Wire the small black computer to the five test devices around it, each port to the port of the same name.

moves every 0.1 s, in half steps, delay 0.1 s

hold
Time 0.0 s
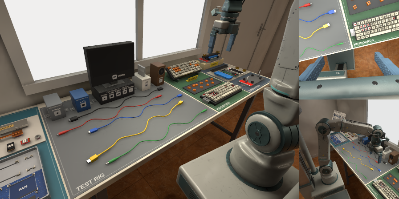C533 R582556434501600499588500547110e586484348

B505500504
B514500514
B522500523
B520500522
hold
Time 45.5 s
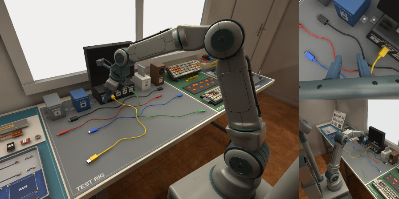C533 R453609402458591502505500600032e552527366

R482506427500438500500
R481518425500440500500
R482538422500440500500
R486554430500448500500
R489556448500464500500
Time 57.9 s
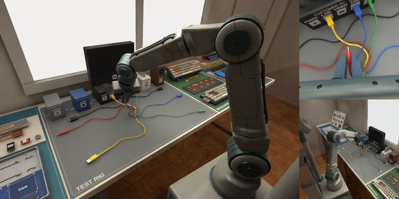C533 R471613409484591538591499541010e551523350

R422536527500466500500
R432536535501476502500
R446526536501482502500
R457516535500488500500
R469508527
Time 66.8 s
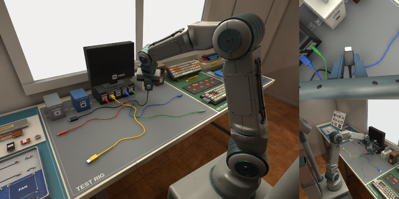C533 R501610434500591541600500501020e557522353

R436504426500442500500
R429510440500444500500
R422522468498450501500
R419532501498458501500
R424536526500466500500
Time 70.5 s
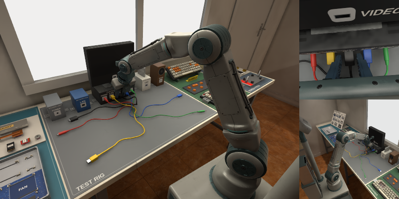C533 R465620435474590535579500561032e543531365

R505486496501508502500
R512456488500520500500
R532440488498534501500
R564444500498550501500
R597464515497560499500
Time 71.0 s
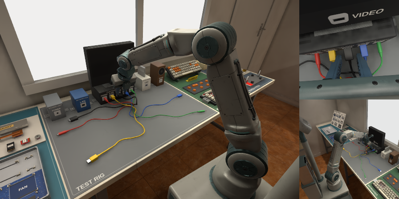C533 R470612433480590539589501545032e546527358

R618486528497562499500
R629502538497562499500
R633506541498562501500
R634506538500562500500
R634506538499560498500
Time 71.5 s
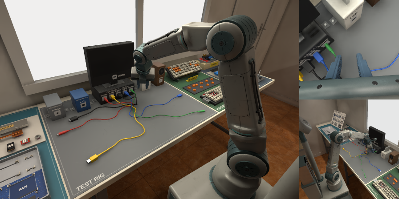C533 R502609442504591542599501489032e554523355

R632508539497560499500
R631508537498562501500
R628518534498562501500
R620536531498560501500
R597552526500550500500
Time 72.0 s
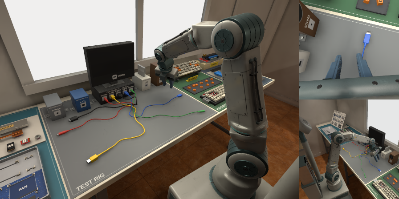C533 R537613451525591532578501437032e555524361

R565554517500536500500
R535540508500522500500
R514520502
R502504499
hold
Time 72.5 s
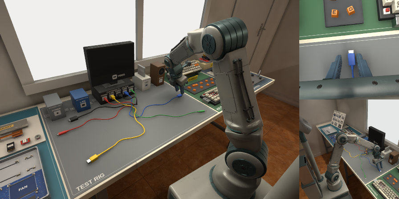C533 R550623454532591525560501420032e551527365

hold
hold
R499510494499500498500
R499522487
R498528490499498498500
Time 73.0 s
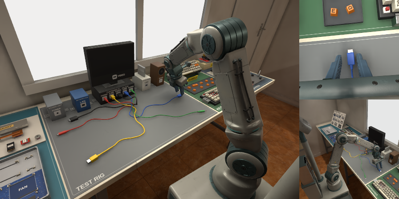C533 R549625453533591525560500420032e550527365

R498524496
R500514500
hold
hold
hold
R500502500500500500468
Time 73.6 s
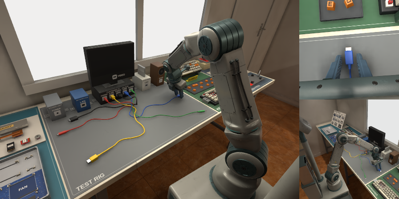C533 R549628452533591525561500421032e549528366

hold
hold
hold
R498498501
R494474501500490500500
R485446500500478500500
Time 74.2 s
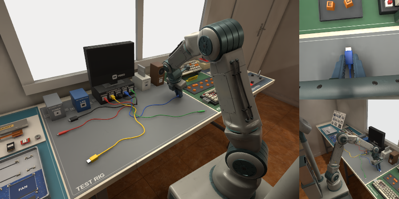C533 R549628452533591525561499421016e550527365

R474424501500464500500
R463420501500452500500
R454444501500446500500
R448476502500444500500
R444498503500444500500
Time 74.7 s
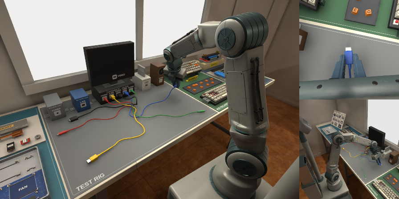C533 R540611453520591536587500451016e560522358

R444502501500444500500
R443502500500442500500
R443504500500442500500
R443504500500444500500
R443504500500444500500
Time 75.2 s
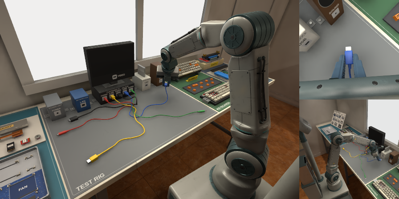C533 R524612453500591541600499502016e562521359

R443506500500442500500
R447510500500442500500
R452524511500448500500
R460538523500454500500
R466538531501468502500
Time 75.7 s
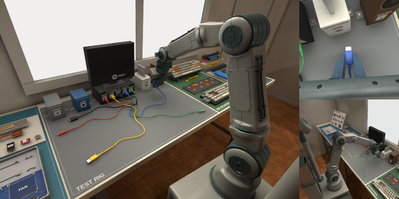C533 R510616454480591536586499550016e561524367

R473526532501480502500
R483512521
hold
hold
hold
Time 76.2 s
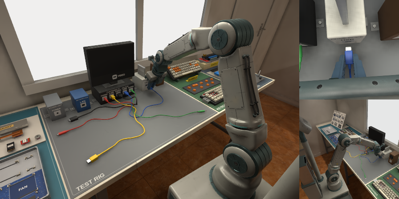C533 R505620459475591533579500561016e560527373

R495500509
R491498515
R490500516
R492500510
R492500510
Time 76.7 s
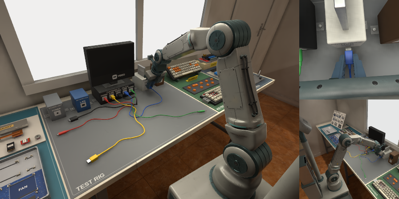C533 R504620462475591533579500561016e558528375

R491500513501500502500
R488500517
R483500521
R480500524
R479502527
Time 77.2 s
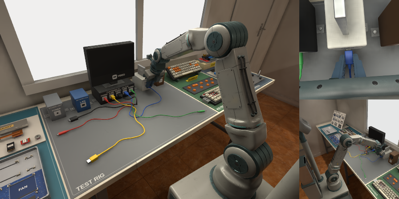C533 R503620463476592531579500561016e557530378

R482502523
R484502523
R490502516
R494502507
R498502501
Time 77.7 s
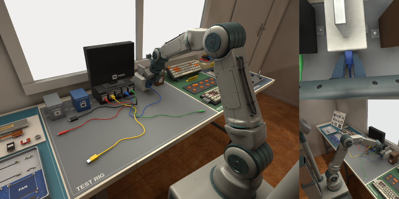C533 R502620464476592531579500561016e557530377

R502500499
hold
hold
hold
R499500498
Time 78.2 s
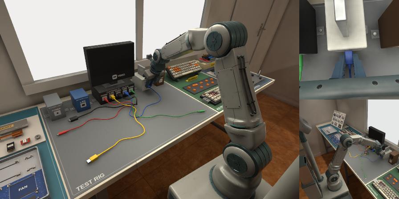C533 R502620464475591533579500561016e558529377

R500500496
hold
hold
R500500500500500500500
hold
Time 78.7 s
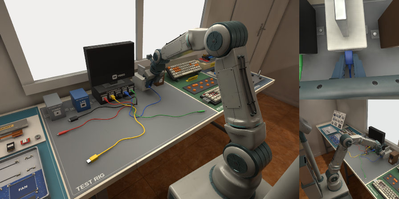C533 R502620464475591533579500561016e558529376

hold
hold
R502500499500500500512
hold
hold
hold
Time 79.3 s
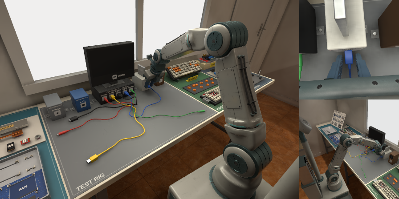C533 R503620464475591533579500561028e558529376

R501490497500506500500
R506470489500518500500
R517450479499532498500
R531440471499546498500
R547450463498556501500
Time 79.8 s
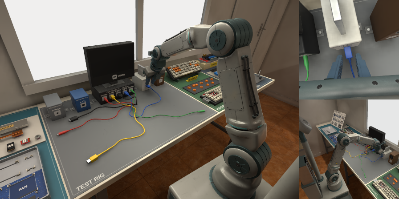C533 R506611460483591538591499542028e558525368

R566474457498560501500
R580494453500560500500
R583504451500560500500
R585506450500560500500
R585506450497560499500
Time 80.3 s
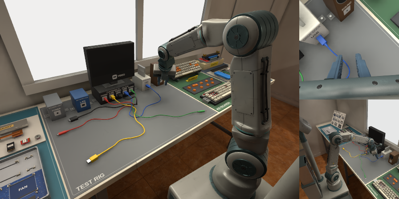C533 R526609447505591541599500488028e564520354

R584504449497560499500
R583504447498562501500
R583506447500562500500
R583506447500560500500
R582504448498560501500
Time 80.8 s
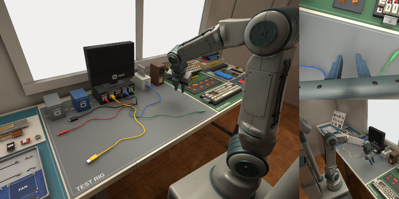C533 R549610433526591532578500437028e574517347

R581504446498560501500
R579514447497560499500
R576534450499560498500
R566550457500554500500
R547552468500542500500
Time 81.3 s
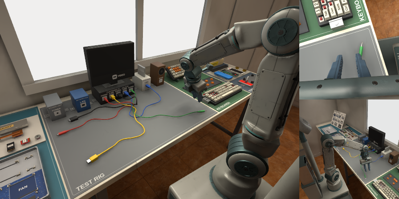C533 R569617420538591514535500406028e580517345

R528542480500528500500
R514524492
R504506498500504500500
hold
R498500501
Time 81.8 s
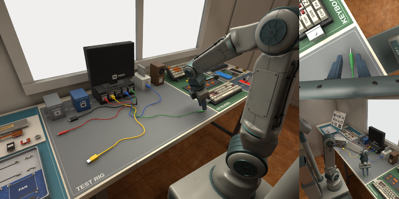C533 R573622417540591509522500402028e578517347

hold
hold
R498500501
hold
R498500501
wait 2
R499512494498498501500
R497524488498496501500
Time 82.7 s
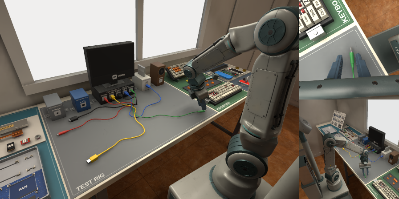C533 R573623417540591509523500403028e577517347

R498530490
R499526498
R500516500
hold
hold
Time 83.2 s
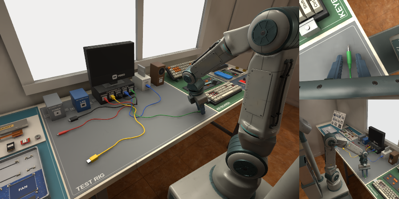C533 R572628416539591509524499403028e574517349

R500504500500500500472
hold
hold
hold
R500490504500494500500
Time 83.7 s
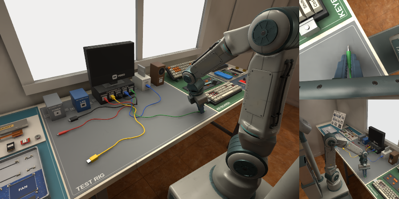C533 R572628415540591509524499403008e574517349

R496464511500482500500
R489438518500468500500
R481422526500454500500
R472430539500446500500
R466456551500444500500
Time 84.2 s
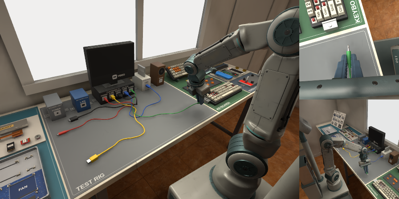C533 R568613421534592521554499416008e585516342

R460482562500444500500
R457496566502444499500
R455502566503444501500
R454504567503444501500
R454502567500442500500
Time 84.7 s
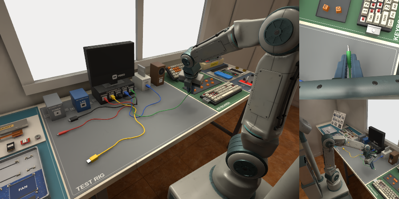C533 R557611439519592536589500454008e577517347

R455502565500442500500
R455502565502444499500
R453502565502444499500
R452502564500442500500
R454504563500442500500
